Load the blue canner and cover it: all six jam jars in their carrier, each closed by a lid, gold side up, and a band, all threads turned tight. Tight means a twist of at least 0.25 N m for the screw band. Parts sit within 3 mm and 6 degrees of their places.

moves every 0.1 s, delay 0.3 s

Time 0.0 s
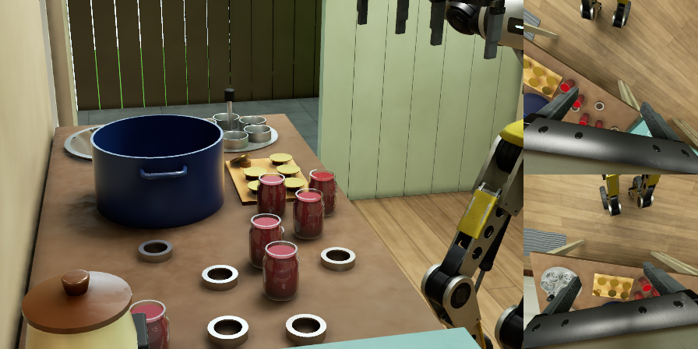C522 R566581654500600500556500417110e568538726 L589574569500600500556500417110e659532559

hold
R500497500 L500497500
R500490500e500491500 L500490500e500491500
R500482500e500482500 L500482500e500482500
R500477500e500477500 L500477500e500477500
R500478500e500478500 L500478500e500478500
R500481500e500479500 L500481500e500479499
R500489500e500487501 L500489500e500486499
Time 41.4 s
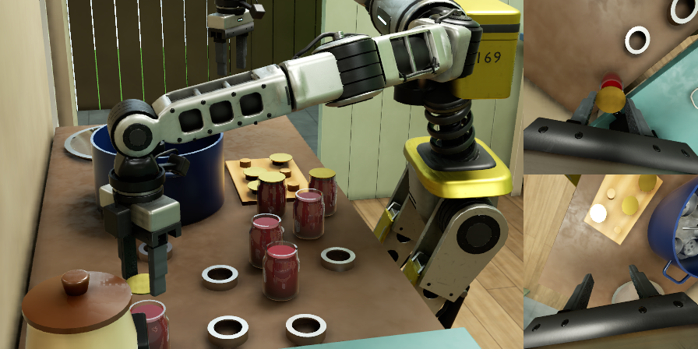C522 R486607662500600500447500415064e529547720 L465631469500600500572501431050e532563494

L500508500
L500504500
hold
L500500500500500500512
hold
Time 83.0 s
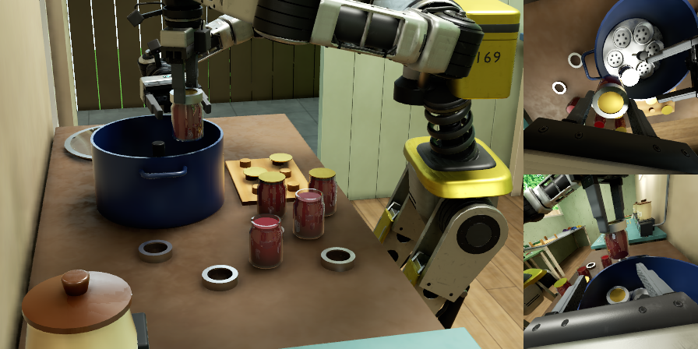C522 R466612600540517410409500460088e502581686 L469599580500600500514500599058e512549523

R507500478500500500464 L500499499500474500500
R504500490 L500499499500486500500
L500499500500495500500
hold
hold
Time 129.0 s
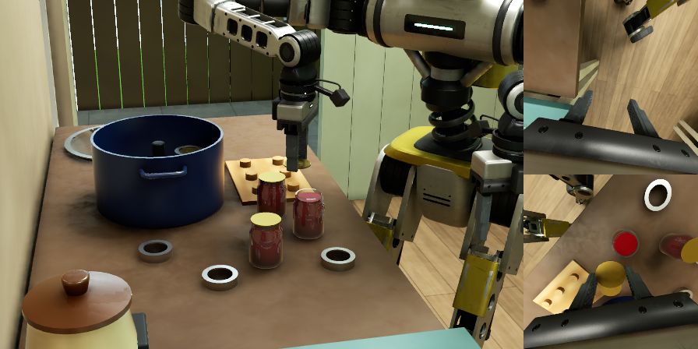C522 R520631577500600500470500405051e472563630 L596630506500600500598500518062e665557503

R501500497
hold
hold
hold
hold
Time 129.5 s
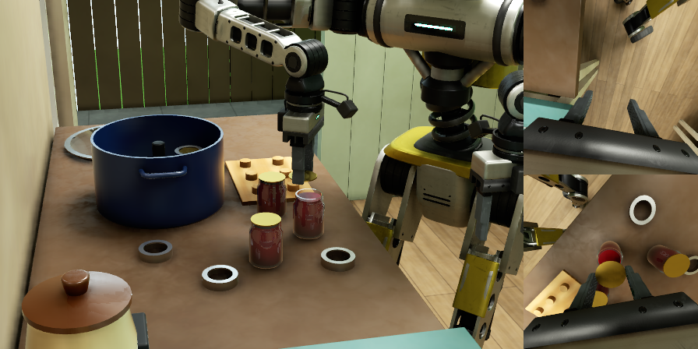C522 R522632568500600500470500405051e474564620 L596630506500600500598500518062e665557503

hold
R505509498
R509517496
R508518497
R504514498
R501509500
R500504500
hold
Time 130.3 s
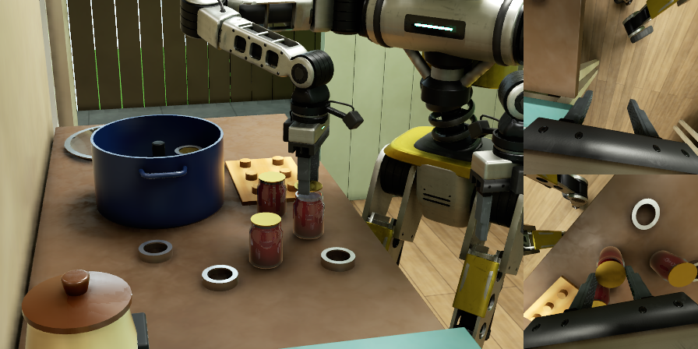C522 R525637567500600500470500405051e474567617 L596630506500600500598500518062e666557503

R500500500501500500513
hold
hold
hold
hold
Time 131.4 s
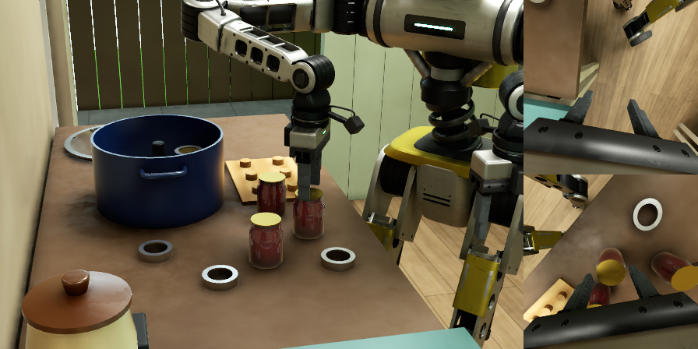C522 R525638567500600500470500405064e475568616 L595629507498600506598500520062e666558503

R521507449500462500500 L485489507528492509500
R519517452499462500500 L484488508528492510500
R514531466499464499500 L483487508528492511500
R508541479500466500500 L484486507528492511500
R503537490499474500500 L484485506527492512500
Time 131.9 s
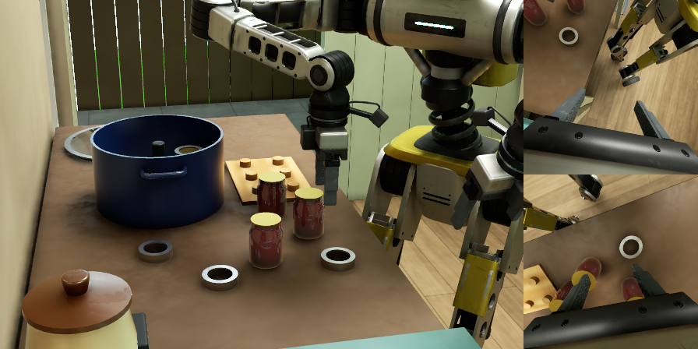C522 R533634549500600501519501402076e482565599 L588624511483586549595500533087e665561502

R501525497499483500500 L484485505526492513500
R500513500499492500500 L485486504525492513500
R500504500500497500500 L486487503523493512500
L490490502517495510500
L494493501510496506500
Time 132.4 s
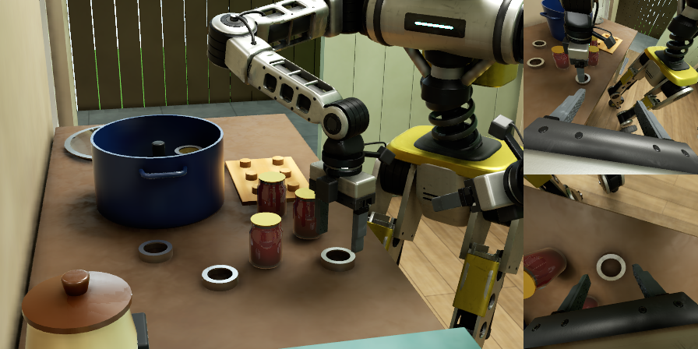C522 R537650539500600500566500425076e490574589 L579617514459547578589500546087e663569501

R499500500 L497497501505498503500
L499499500
L500500500
hold
hold
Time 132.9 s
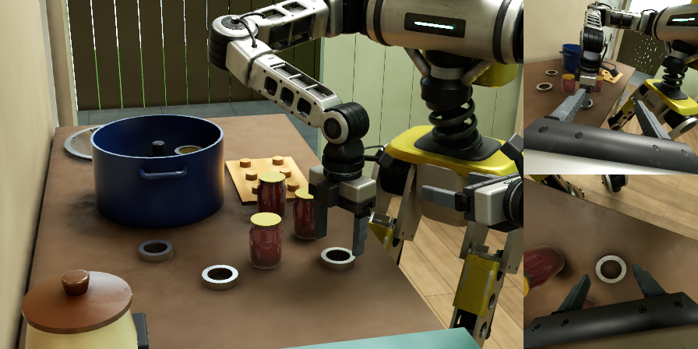C522 R537651539500600500568500427076e490575589 L574612515447518583584500554087e662575501

R500508500
R499516499
R499518499
R500515499
R501509500
R500504500499500500478
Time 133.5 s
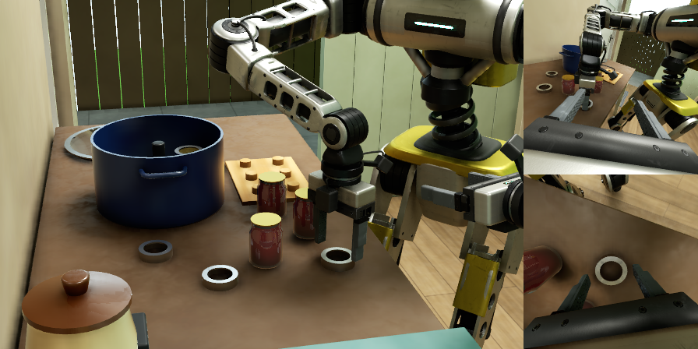C522 R537654538500600500568501426076e490577589 L574612515447517583584500554087e662575501

R500501500
hold
hold
R500499500
R500492500500499500494
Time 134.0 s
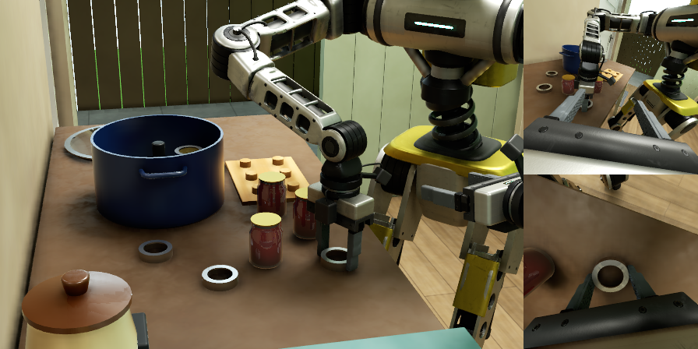C522 R537659538500600500568500426058e491579589 L574612515447517583584500554087e662575501

R500482501500495500500
R498466505501482500500
R495454511501468500500
R490452523500459500500
R486458535500457500500
R482471544501458500500
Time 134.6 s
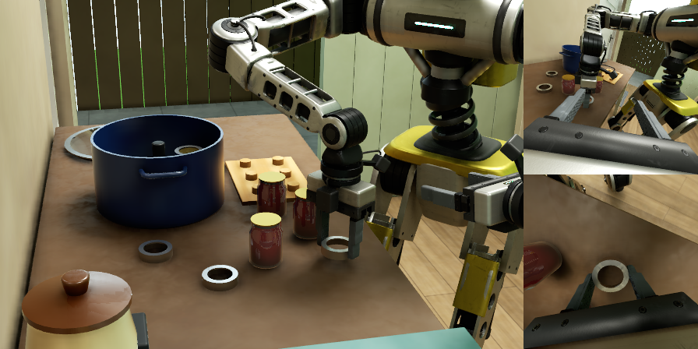C522 R536651539500600500576500435058e489575590 L574613515447517583584500554087e662575501

R481483547501461500500e480485542
R485493537501471500500 Le499496499
R491498524501481500500
R496501512501491500500
hold
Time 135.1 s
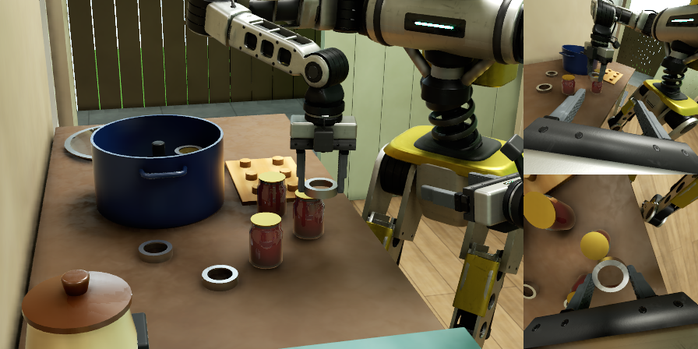C522 R529632557500600499600500504058e478562607 L574613515447517583584500554087e662575501

hold
R500500499500500500500
hold
R500500500
hold
hold
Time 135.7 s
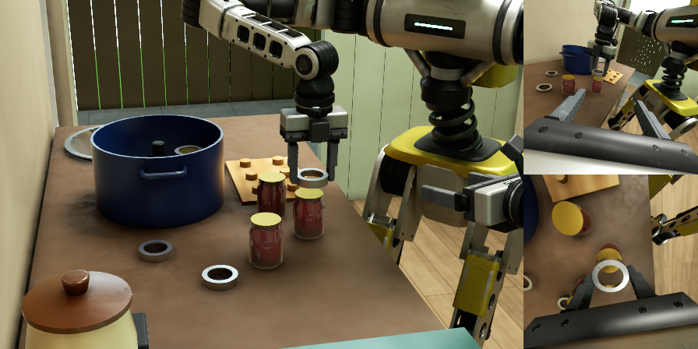C522 R526632564500600500598500522058e476561613 L574612515447517583584500554087e662574500

hold
R498509505
R497517509
R498518508
R500514504
R500509501
R500504500
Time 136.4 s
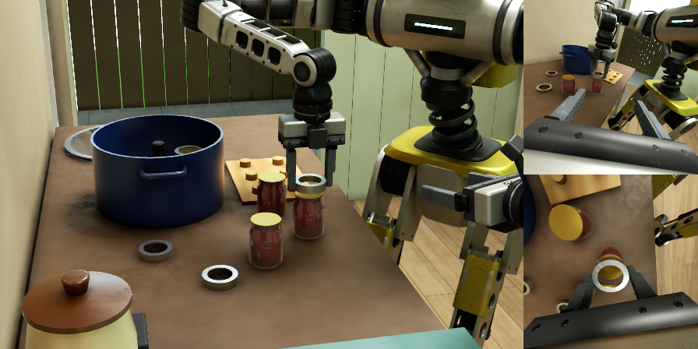C522 R525636566500600500598500521058e475563615 L574612515447517583584500554087e662574500

hold
hold
R500503500500511500500
R500505500500525500500
R499504500500540500500
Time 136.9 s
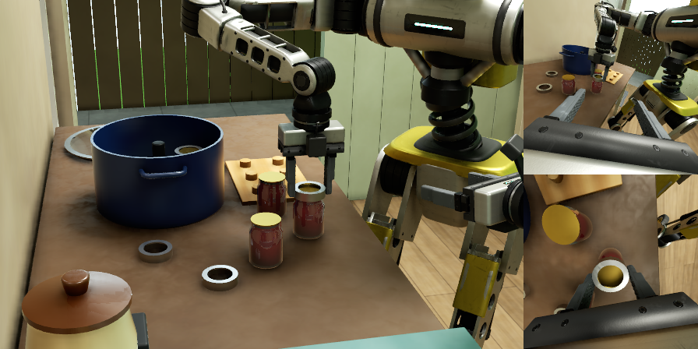C522 R525640567500600500598500521058e475566615 L574612515447517583584500554087e662574500

R499503500500550500500e500504500
R499503500500556500500
R499503500500557500500
R499503500500557500500
R499503500500557500500e500504501
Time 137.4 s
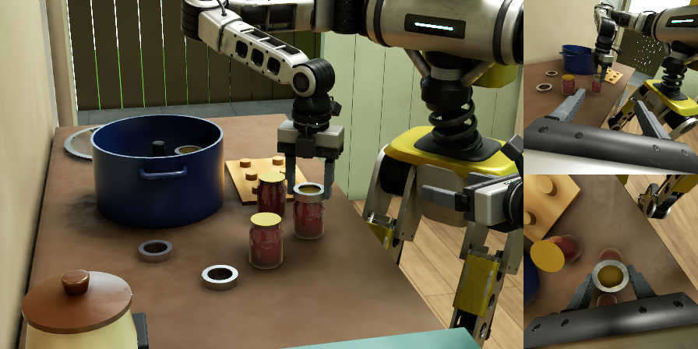C522 R525640567500600500592500460058e475567615 L575613515447517583584500554087e662574500

R499503500500558500500
R499503500500557500500
R499503500500557500500
R500503501500557500500
R500503501500558500500e500507502
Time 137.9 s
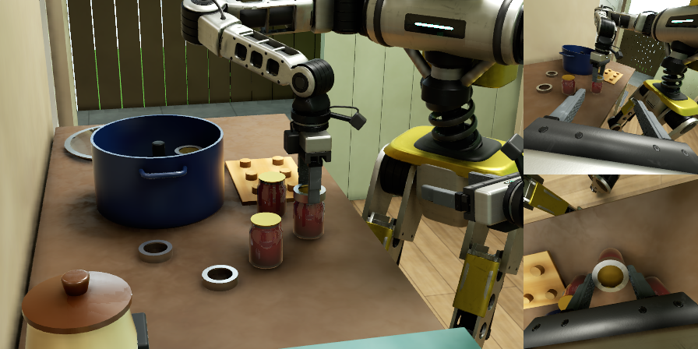C522 R525640567500600500512500401058e475570616 L575612515447517583584500554087e662574501

R500503501500558500500
R500503501500557500500
R500503501501557500500e500506501
R500503501501557500500
R500503501500557500500
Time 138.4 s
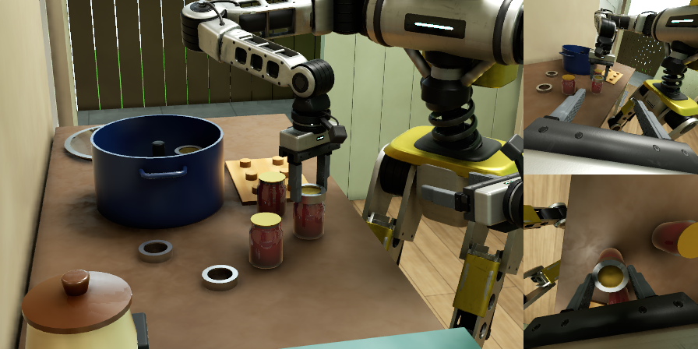C522 R525641567500600500420500439058e474573617 L575612515447517583584500554087e662574500

R500503501500557500500
R501503501501557500500e501505499
R501503500501557500500
R501503500501557500500
R500503500500558500500
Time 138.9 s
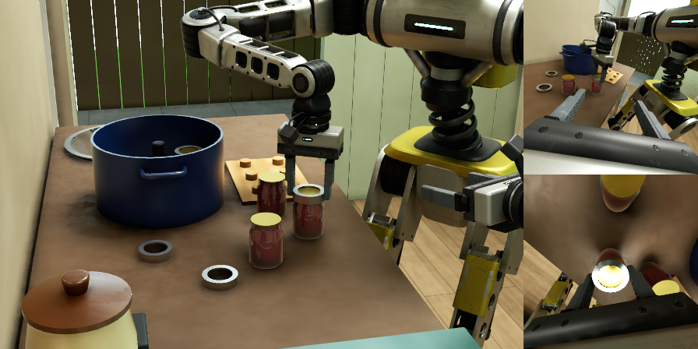C522 R525641567500600499407500537058e475577618 L574612515447517583584500554087e662574501

R500503500500556500500
R500503500501546500500
R501503500501533500500e500504500
R500503500500518500500
hold
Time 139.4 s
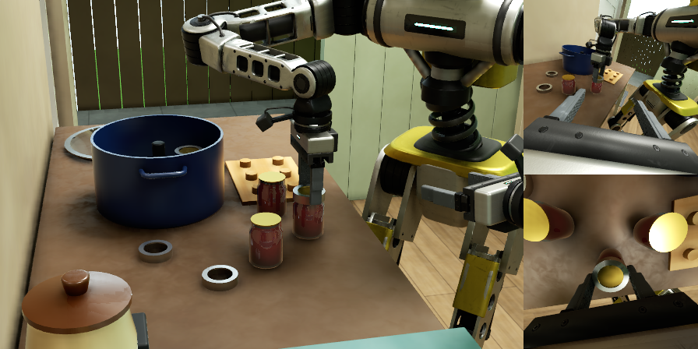C522 R526641567500600500483500599058e475580618 L574612515447517583584500554087e662574501

hold
R500498501
R500491501500499500500
R500477500500489500500
R500465499500477500500
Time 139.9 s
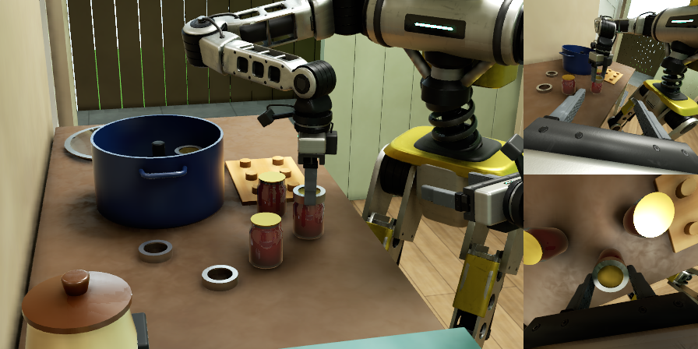C522 R526641567500600500505500600058e475581618 L575612515447517583584500554087e662574501

R500456499500462500500
R500454500500451500500
R500453500500446500500
R500454501500445500500e500475498 Le500501500
R500457501500445500500e501478498
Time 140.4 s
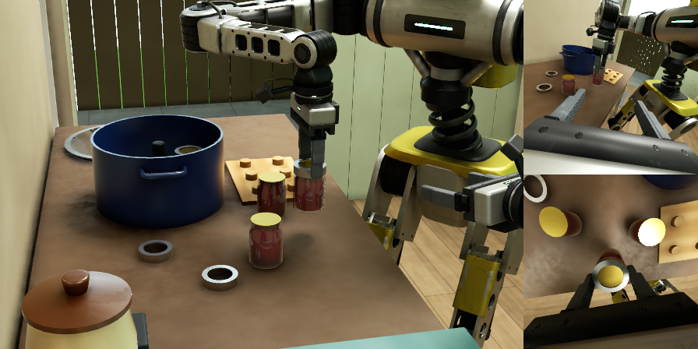C522 R526625567500600500464500593058e474574618 L574612515447517583584500554087e662574501

R499462501500445500500e500484500 L499500501
R499473501500445499500e501492499 L494500507
R499483501500445499500e501489501 L486500514
R499492501500444500500e500491502 L473500526
R499497500500445500500e499497502 L462500536
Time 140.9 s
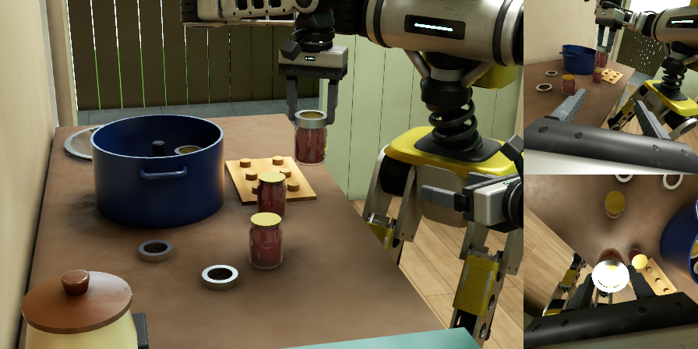C522 R525603568500600500402500519058e475563617 L574613515447517583584500554087e662574501

R500500500500445500500 L457500544
R500500500500445500500e500503499 L455500546e468505493
R500499500500445500500e500496502 L455500547e463504494
R500499500500445500500 L456500548e459504495
R500499500500445499500 L457500549
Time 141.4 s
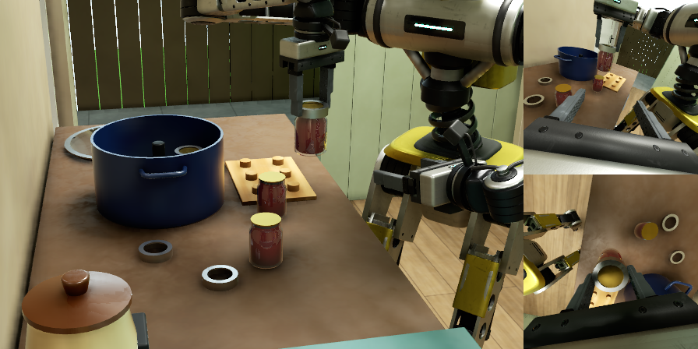C522 R525600568500600500432500427058e475561617 L556612532447517583584500554087e653576498

R500500500500445499500e500506499 L458500550
R500500500500445500500e500494502 L461500550
R500499500500446500500 L465499547
R500498500500456500500e500499500 L475499535
R500499500500468500500 L484500522500500500465
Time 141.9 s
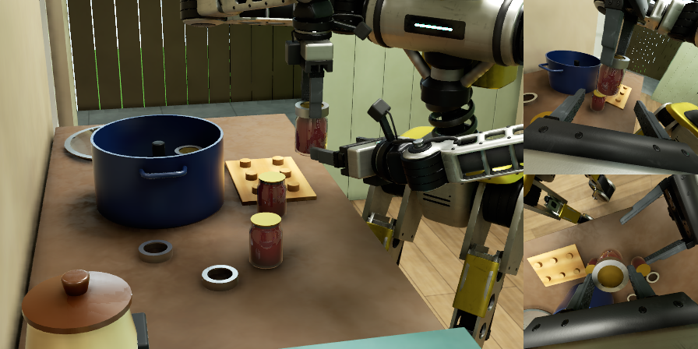C522 R525601568500600500526500403058e475562617 L533613558447517583585500553087e631579496

R501499500500483500500 L492500511
R501500500500494500500
hold
hold
L500500501500500500493
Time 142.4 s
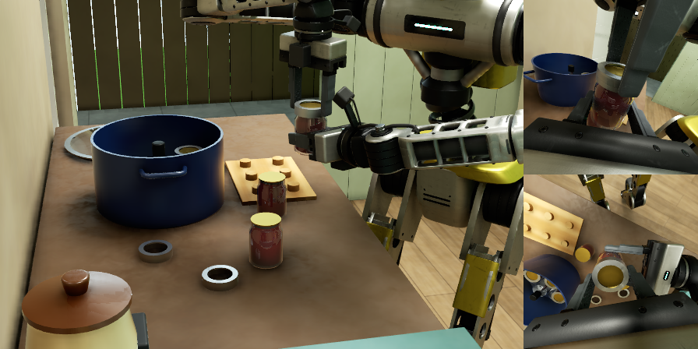C522 R525600568499600501576501435058e475561617 L523612571447517583585500553057e616582499

R501499499 L500500501500500500504
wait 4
R500499499499518499500
R500499499499537499500
R500499499499550500500e500493503
R501499499499555500500
R501499500499557500500
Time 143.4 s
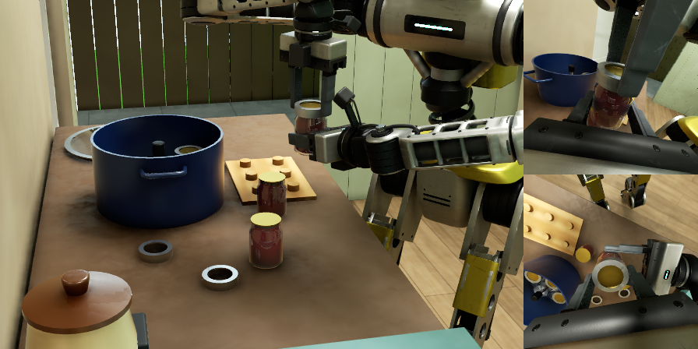C522 R525601568499600501570501428058e475561617 L523613571447517583584500554057e616582499

R501499500499558500500e500491504
R501499500499558500500
R501499499499557500500
R501500499499557500500
R501499499499558500500e501491503
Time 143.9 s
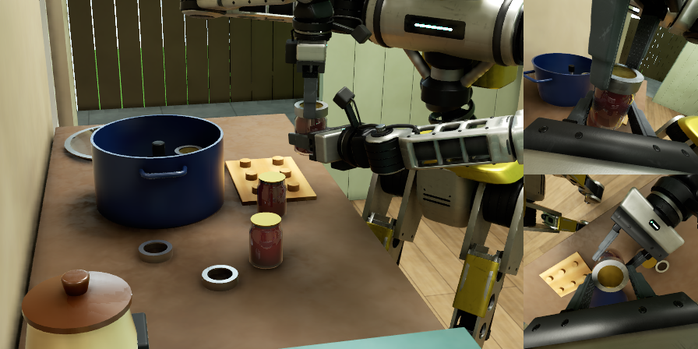C522 R525601569500600501481501402058e475557618 L523613571447517583584500554057e616582499

R501499499499558500500
R501499499499558500500 L500499501
R501499499499558500500
R501499499499557500500e502490503
R502500499499557500500
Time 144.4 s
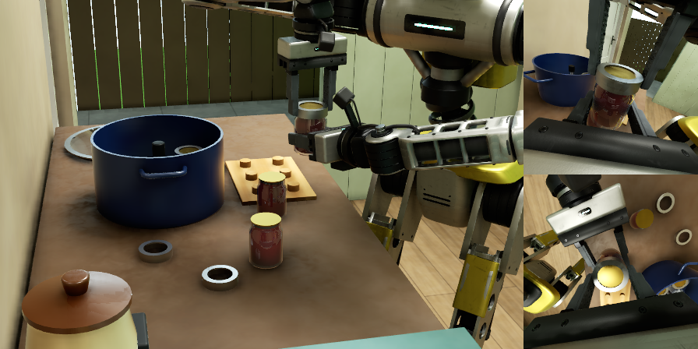C522 R525601569500600501406500467058e475553620 L523613571447517583584500554057e616582499

R502499499499558500500
R501499499499558500500
R501499498499557500500e502490502
R500499499500559500500
R501500499499556499490
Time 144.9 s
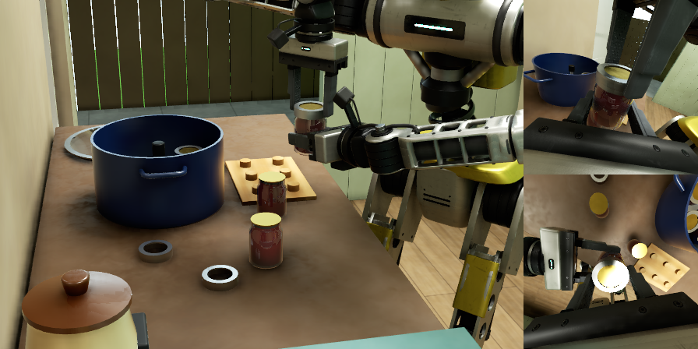C522 R525601569500600501424499565058e476549621 L523612571447518583584500554057e616582499

R501500499499541500500
R501500499500523500500
R500500499500511500500
hold
hold
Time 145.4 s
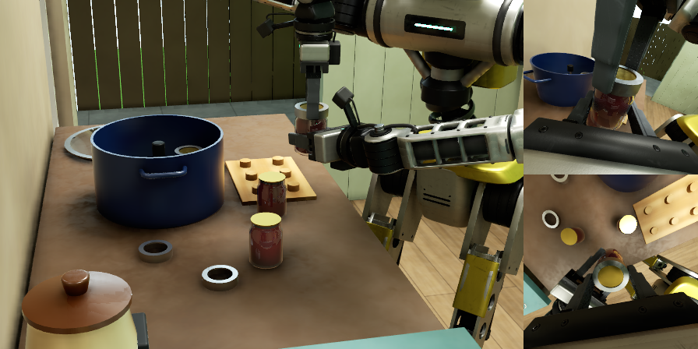C522 R526601568500600500506500600059e477545621 L524613571449518584585500552057e616582499

hold
hold
hold
L500499500500498500525
hold
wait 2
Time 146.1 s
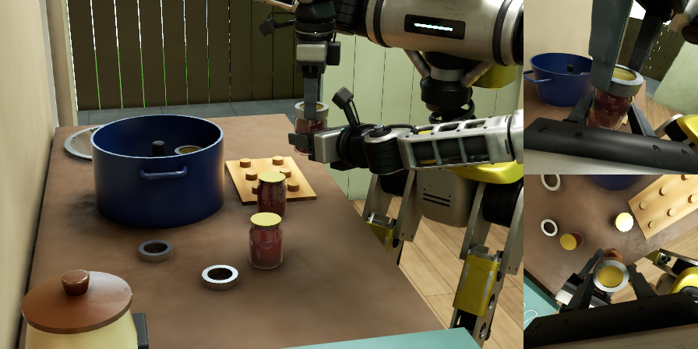C522 R526601568500600500514500599058e477545621 L523613571448517584585500552057e616582499

L502501497
L505501493
L511500485500500500506
L519500476
R499497501500499500500 L529500470e534491493
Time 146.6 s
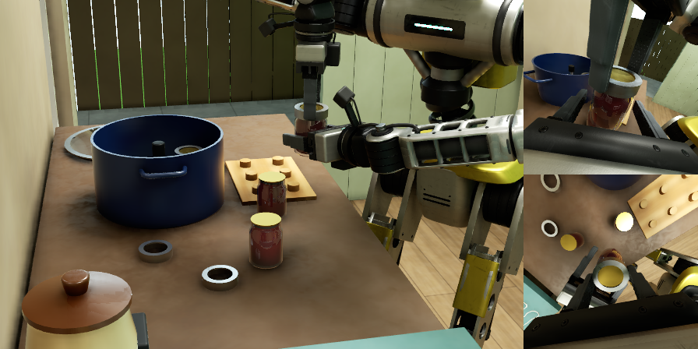C522 R525601568500600500516500599058e477545621 L524612571447517583584500554082e617582499

R495493502 L537500469
R484490504500499500500 L541499475
R469490507500498500500 L541500484
R457492511500497500500e494507535 L535500493
R452494513500497500500e495508538 L524500498
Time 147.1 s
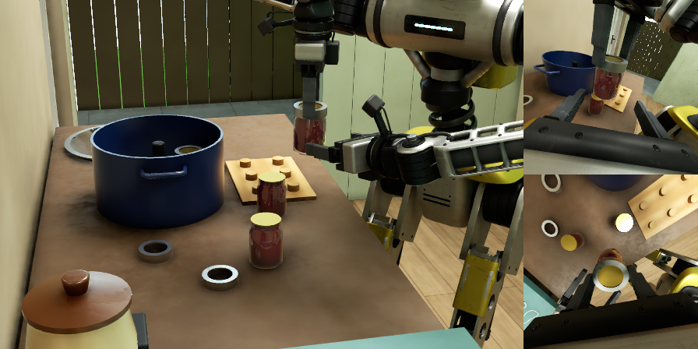C522 R525600569500600500515500599058e477545623 L536612558447517583584500554088e631579496

R450496513500497500500e497510535 L513500500
R449497512500497500500
R449498512500497500500
R450498513500497501500
R450499513500497501500 L500500500
